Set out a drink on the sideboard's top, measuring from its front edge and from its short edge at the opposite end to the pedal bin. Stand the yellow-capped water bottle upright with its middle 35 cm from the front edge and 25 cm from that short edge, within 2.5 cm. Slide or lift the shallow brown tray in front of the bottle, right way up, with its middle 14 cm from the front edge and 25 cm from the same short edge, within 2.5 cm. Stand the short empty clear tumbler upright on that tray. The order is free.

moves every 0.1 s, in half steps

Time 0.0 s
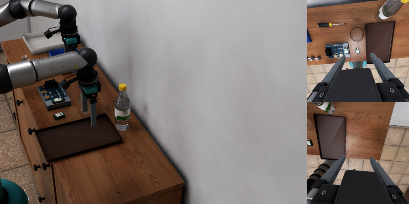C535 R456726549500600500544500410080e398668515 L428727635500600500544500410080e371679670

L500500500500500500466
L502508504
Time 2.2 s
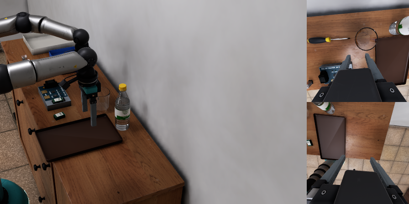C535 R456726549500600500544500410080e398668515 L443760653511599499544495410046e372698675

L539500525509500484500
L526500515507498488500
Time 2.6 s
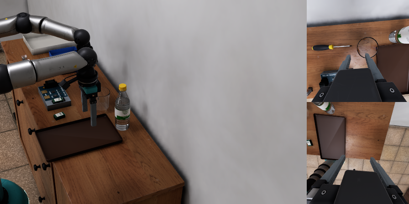C535 R456726549500600500544500410080e398668515 L447760656518598503544495410046e373698675

hold
hold
L511506506
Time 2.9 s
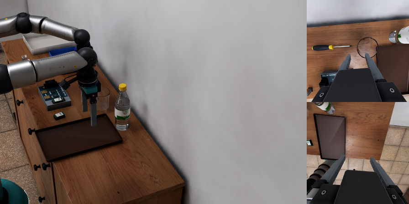C535 R456726549500600500544500410080e398668515 L448760656518598503544495410046e373698675

L522514511
L521528509
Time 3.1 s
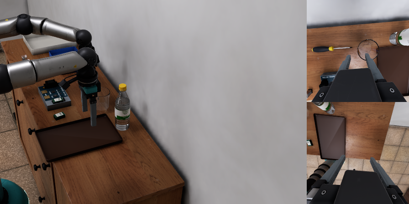C535 R456726549500600500544500410080e398668515 L450761657518598503544495410046e374699673

L515538504
L510538503
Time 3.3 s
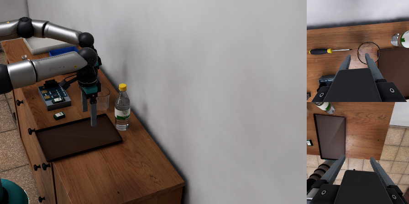C535 R456726549500600500544500410080e398668515 L452766658517598503544495410046e375702670

L506532502
L503518500
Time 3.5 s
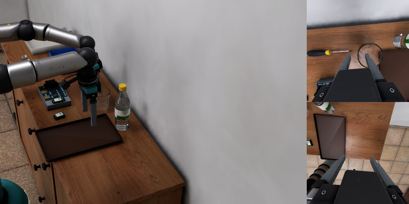C535 R456726549500600500544500410080e398668515 L452769658517598503544495410046e376704669

hold
hold
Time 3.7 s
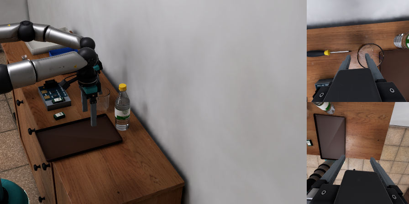C535 R456726549500600500544500410080e398668515 L452770658518598503544495410046e376705669

L500500500500500500460
L502500501500500500460
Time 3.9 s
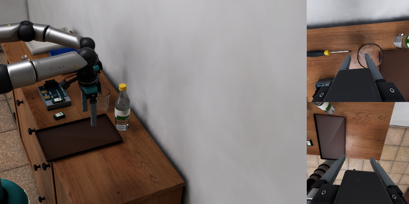C535 R456726549500600500544500410080e398668515 L452770658518598503544495410040e376705669

L500500500500500500460
hold
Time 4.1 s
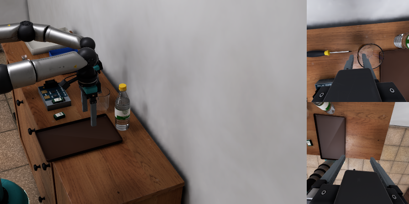C535 R456726549500600500544500410080e398668515 L452770658518598503544495410022e376705669

hold
hold
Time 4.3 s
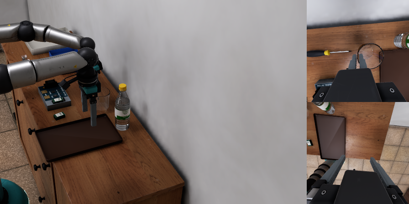C535 R456726549500600500544500410080e398668515 L452770658518598503544495410008e376705669

hold
hold
L500496500
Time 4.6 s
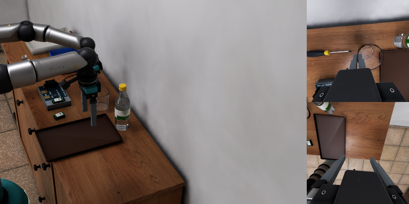C535 R456726549500600500544500410080e398668515 L452770658517598503544495410003e376705669

L500480500
L502460501
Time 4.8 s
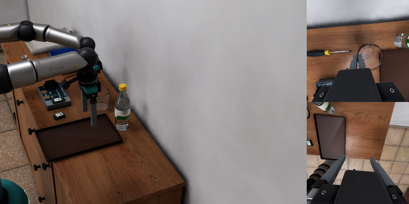C535 R456726549500600500544500410080e398668515 L452769658517598504544496410003e376704669

L502452501
L500454500498500499500e498468503
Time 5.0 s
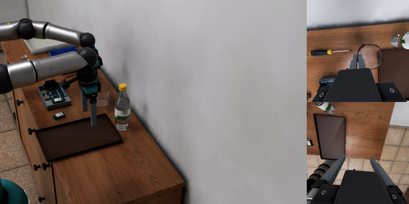C535 R456726549500600500544500410080e398668515 L452764658517598504544495410003e376701669

L501470498e499476502
Le499496502
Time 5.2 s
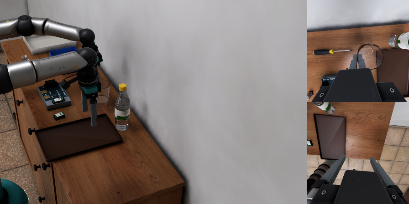C535 R456726549500600500544500410080e398668515 L452760658518598503544495410003e376698669

hold
hold
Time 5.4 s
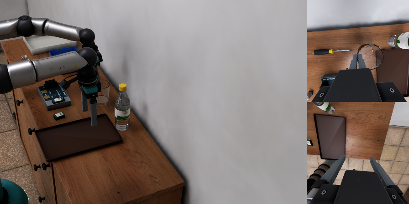C535 R456726549500600500545500410080e398668515 L453760658518598503544495410003e376699669

L494498485
L488498466
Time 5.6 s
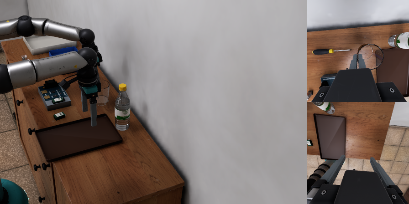C535 R456726549500600500544500410080e398668515 L452760657518598503544495410003e375699670

L480498440
L471498415
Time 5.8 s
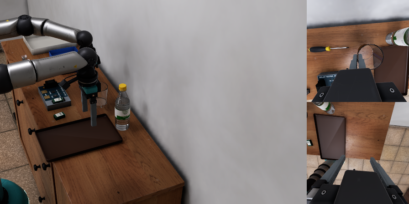C535 R456726549500600500544500410080e398668515 L450760650518598503544495410003e375698670

L468498403e505484486
L468498400
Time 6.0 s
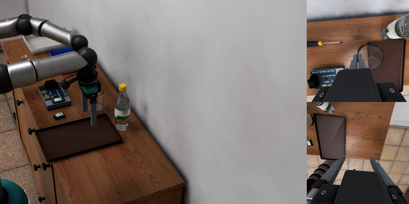C535 R456726549500600500544500410080e398668515 L446760640518598504544495410003e376697669

L465498401
L465498401
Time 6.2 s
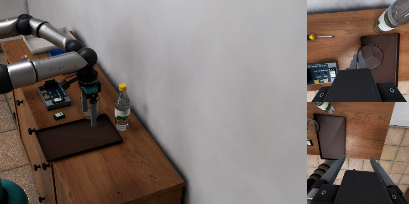C535 R456726549500600500544500410080e398668515 L444760631518598503544495410003e377696666

L468496400
L468498403
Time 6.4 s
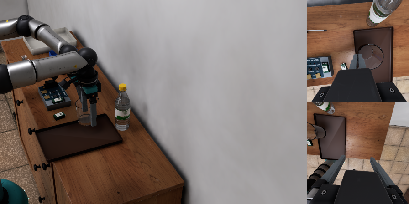C535 R456726549500600500544500410080e398668515 L439760618518598503544495410003e379695661

L471506415
L478514433e509502464
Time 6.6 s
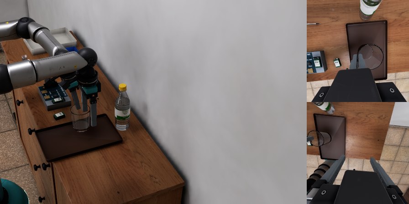C535 R456726549500600500544500410080e398668515 L436761608518598504544495410003e380695656

L488528463e507510478
L495538486e503520492
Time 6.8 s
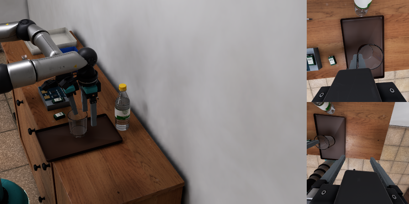C535 R456726549500600500545500410080e398668515 L434763603518598503544495410003e381696653

L498534499e502516497
L500520500
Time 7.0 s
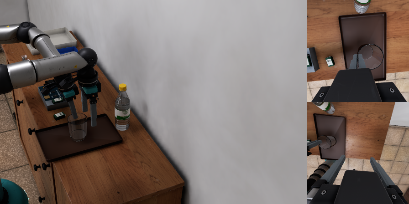C535 R456726549500600500544500410080e398668515 L434767603518598503544495410003e381698653

L500508500
hold
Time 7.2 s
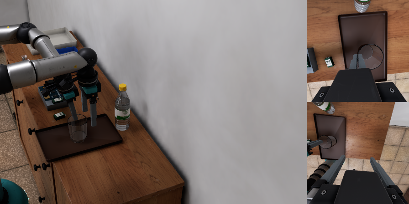C535 R456726549500600500544500410080e398668515 L434769603518598503544495410003e381699653

hold
hold
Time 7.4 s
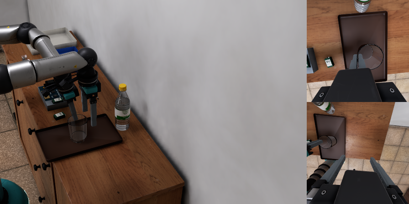C535 R456726549500600500544500410080e398668515 L434769603518598503544495410003e381699653

L500500500500500500522
hold
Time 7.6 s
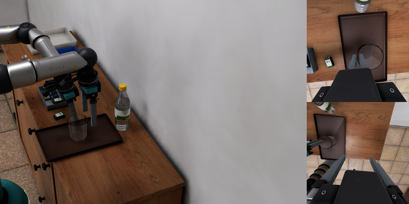C535 R456726549500600500544500410080e398668515 L434769603518598503544495410013e381699653

hold
hold
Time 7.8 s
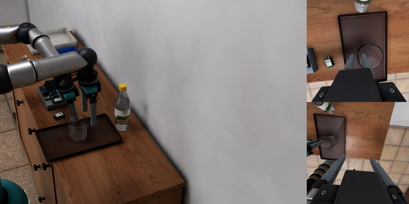C535 R456726549500600500544500410080e398668515 L434769603518598503544495410025e381699653

hold
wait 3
R506500515502498497495 L498486499
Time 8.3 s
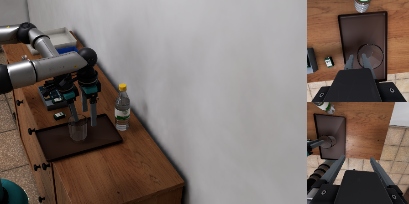C535 R456726549500600500544500410080e398668515 L434769603518598503544495410025e381699653

R512502534507496490500 L494466501
R521504561510494483500 L488440506
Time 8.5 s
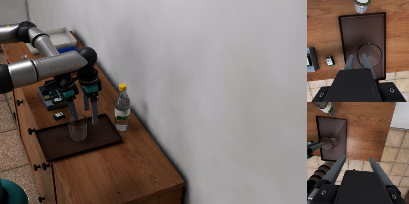C535 R457726553503600502546500411075e398668516 L434766603518598503544495410025e381697653

R530504583515492476500 L480422513500500500540
R533506598518488473500 L476422535500500500540
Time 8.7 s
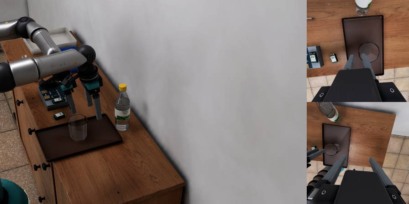C535 R460727562512599507549501413075e399668517 L432757604518598503544495410029e380692656

R535506602519488475500 L471434551500500500540
R536504605521488473500 L476454545499500502540e478468546
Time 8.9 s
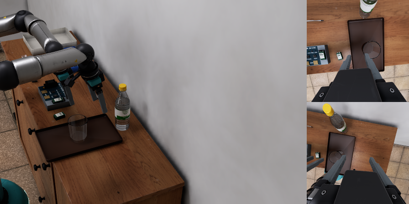C535 R464728573521597515553502415075e401667520 L428749610519598503544494410047e377688662

R535504602519488472500 L485474529500500503533
R535504602519490472500 L495488514
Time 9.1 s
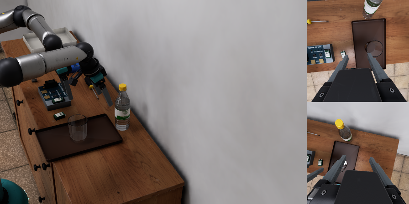C535 R468728584530593523557502418075e403666523 L427746613518598503544495410065e375686665

R535504602521490473500 L499496504500500500500
R534502601521488473500
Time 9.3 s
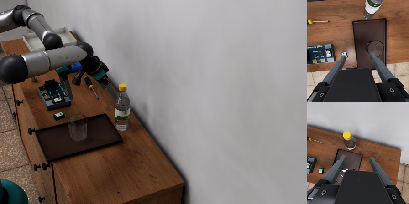C535 R472729596538588530560502420075e405666527 L426746614518598503544495410080e375685666

R531500591518488473500
R522500570515492481500
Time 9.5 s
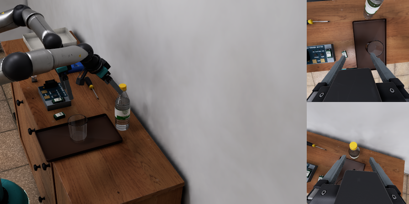C535 R475729606544581538564500423075e407666532 L426746614518598503544495410080e375685666

R515500544510496487500
R509500522506498492500
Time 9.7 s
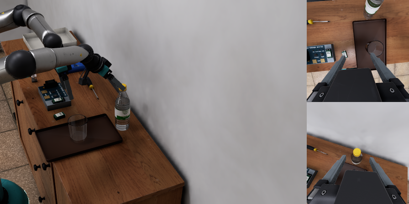C535 R477729611548578541565500424075e408666535 L426746614518598503544495410080e375685666

hold
hold
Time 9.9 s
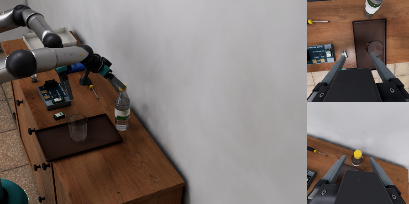C535 R477729612548577542566500425075e409666535 L426746614518598503544495410080e375685666

hold
R508512506
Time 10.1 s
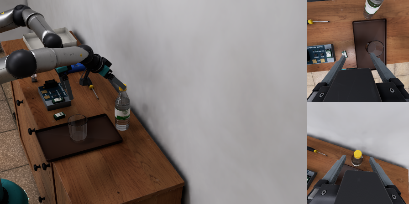C535 R477729612549576542566500425075e409666535 L426746614518598503544495410080e375685666

R516524515
R523534520
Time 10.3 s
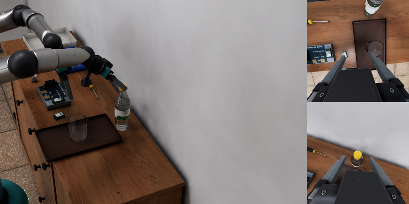C535 R479732614548577542566500425075e410668537 L426746614518598503544495410080e375685666

R523538523 L499500502
R521536521
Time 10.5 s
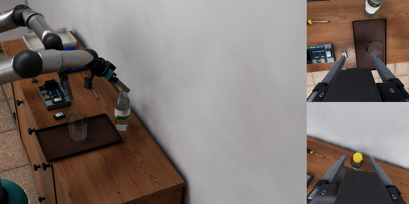C535 R481735616548577542566500425075e412670541 L426746614518598503544495410080e375685666

R520528517
R511516508
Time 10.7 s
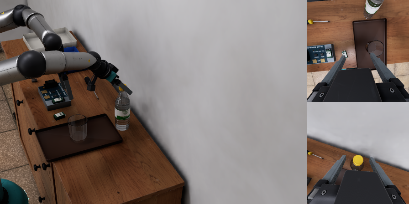C535 R484739619548577542566500425075e414672544 L426746614518598503544495410080e375685666

R503504502
hold
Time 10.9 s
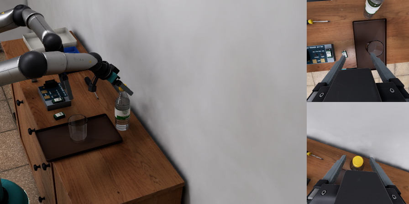C535 R484740619548577542566500425075e414672544 L426746614518598503544495410080e375685666

hold
R500500500500500500460
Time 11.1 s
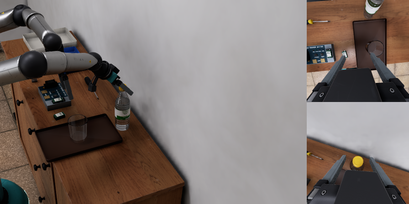C535 R484740619548576542566500425075e414672544 L426746614518598503544495410080e375685666

R500500500500500500460
R500500500500500500460
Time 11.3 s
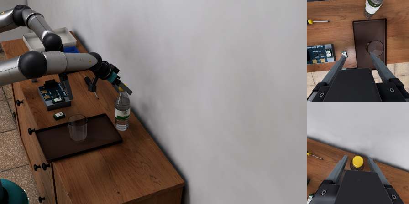C535 R484740619548576542566500425059e414672544 L426746614518598503544495410080e375685666

R500500500500500500460
R500500500500500500460
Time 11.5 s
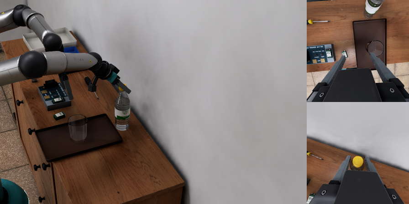C535 R484740619548576542566500425041e414672544 L426746614518598503544495410080e375685666

R500500500500500500460
R500500500500500500464
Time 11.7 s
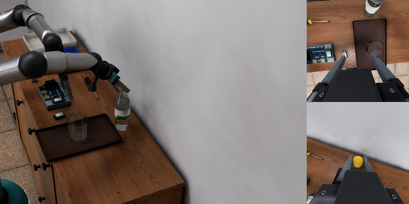C535 R484740619548576542566500425031e414672544 L426746614518598503544495410080e375685666

hold
R500498500
R500486500
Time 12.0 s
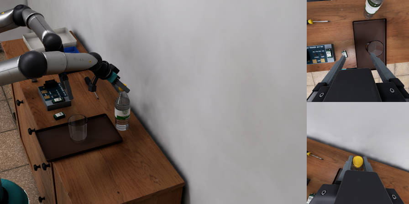C535 R484740619548577542566500425031e414672544 L426746614518598503544495410080e375685666

R500472500
R502462501
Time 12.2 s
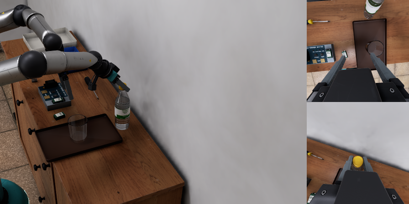C535 R484738619548577542566500425031e414672544 L426746614518598503544495410080e375685666

R500464500
R500476500
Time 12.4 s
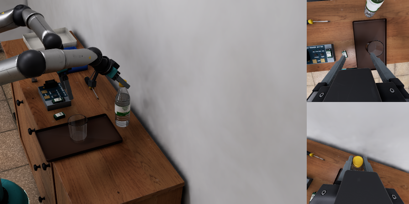C535 R484734619548577542566500425031e413671543 L426746614518598503544495410080e375685666

hold
hold
